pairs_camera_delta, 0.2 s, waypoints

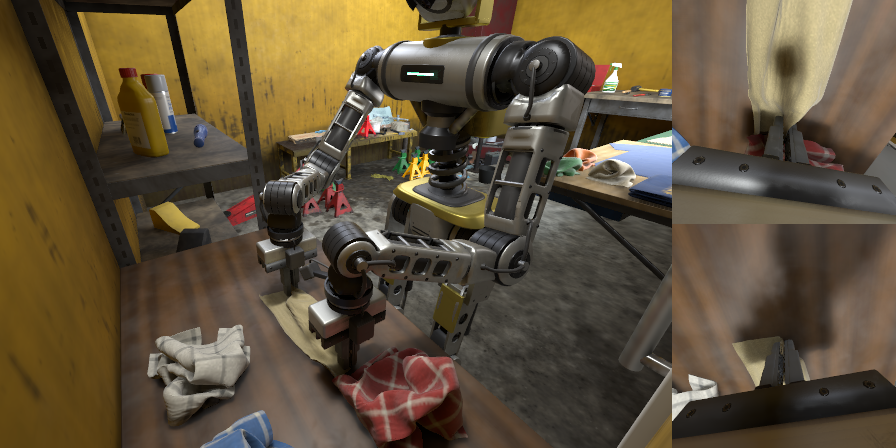R -96 138 682, 1 89 45, 84 -25 48, 5. L 18 219 522, 0 89 46, 84 -25 48, 5. Base. Camera 1269, -2 -89 -46

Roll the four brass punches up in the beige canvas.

R: position x=+1 y=-1 z=+3 rotation rx=-0.1 ry=-0.1 rz=+0.2 grip=-1 | L: position x=+3 y=+0 z=+1 rotation rx=+0.1 ry=-0.6 rz=+0.1 grip=-4
